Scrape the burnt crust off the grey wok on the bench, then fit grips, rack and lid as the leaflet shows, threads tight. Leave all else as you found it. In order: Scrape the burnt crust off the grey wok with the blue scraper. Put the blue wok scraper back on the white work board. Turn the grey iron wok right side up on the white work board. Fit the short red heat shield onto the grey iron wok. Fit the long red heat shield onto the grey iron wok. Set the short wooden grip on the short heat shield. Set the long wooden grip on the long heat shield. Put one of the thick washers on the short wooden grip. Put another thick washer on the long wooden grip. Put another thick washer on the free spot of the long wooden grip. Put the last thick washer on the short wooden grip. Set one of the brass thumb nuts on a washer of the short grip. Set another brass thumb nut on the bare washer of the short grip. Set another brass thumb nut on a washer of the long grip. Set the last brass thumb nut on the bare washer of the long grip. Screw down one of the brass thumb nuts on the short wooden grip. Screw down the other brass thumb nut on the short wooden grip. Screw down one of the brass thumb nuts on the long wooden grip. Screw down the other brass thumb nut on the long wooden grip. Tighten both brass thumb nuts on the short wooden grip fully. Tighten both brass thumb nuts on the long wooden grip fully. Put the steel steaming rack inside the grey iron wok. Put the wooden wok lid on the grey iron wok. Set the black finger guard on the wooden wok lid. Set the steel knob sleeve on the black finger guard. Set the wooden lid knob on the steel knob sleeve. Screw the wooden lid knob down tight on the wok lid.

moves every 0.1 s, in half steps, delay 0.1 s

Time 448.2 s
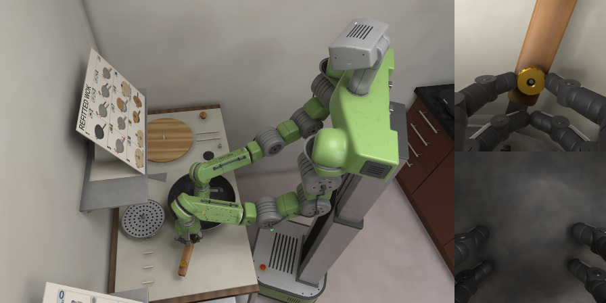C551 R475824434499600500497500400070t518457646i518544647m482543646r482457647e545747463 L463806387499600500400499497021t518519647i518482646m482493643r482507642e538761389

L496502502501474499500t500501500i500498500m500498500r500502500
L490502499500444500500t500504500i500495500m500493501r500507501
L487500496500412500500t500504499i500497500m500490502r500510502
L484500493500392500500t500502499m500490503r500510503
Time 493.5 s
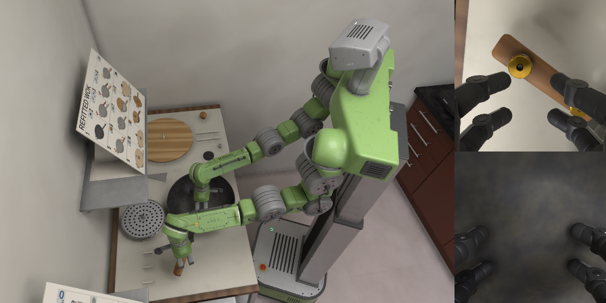C551 R474824434499600500496500400069t518457646i518543647m482543646r482457646e545747463 L458798364500600500459500591034t519525647i518475646m482475647r482525646e533731382

L498506496499460499500
L499506499500476500500
L497504500500490500500
Ri500502501 Le504552501
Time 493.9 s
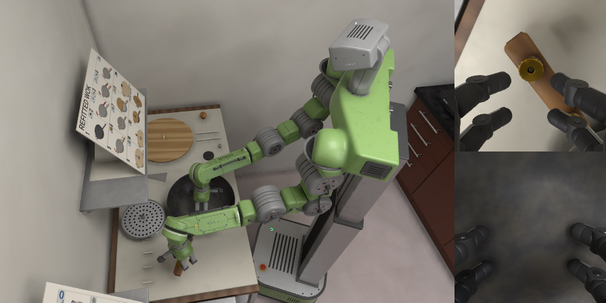C551 R474824434499600500496500400069t518457646i518543647m482543646r482457647e545747463 L458799363500600501438500578034t519525647i518475646m482475647r482525646e532730382

Le504552501
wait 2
L499508501
Rr500495501 L499516501
L497524503
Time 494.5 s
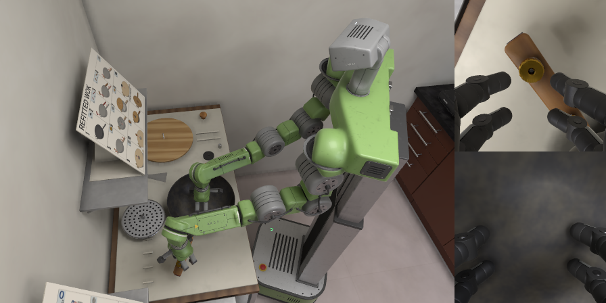C551 R474824434499600500496500400069t518457646i518543647m482543646r482457647e545747463 L458800363500600500438500578034t519525647i518475646m482475647r482525646e532731382

L497526503
L497522503
L499516501t500496500i500502500m500503500r500497500
L499508501t500491500i500508500m500508500r500492500
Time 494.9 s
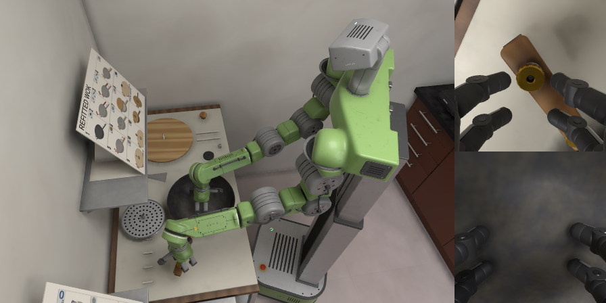C551 R474824434499600500496500400069t518457646i518543647m482543646r482457647e545747463 L458805363501600501438500578033t519525647i518475646m482475647r482525646e532733382

Ri500503501 Lt500488500i500512500m500512500r500488500
Lt500494500i500510500m500507500r500493500
Rr500495501 Lt500500499i500499500m500505500r500495500
Lt500494497i500506497m500504498r500496498e507540501
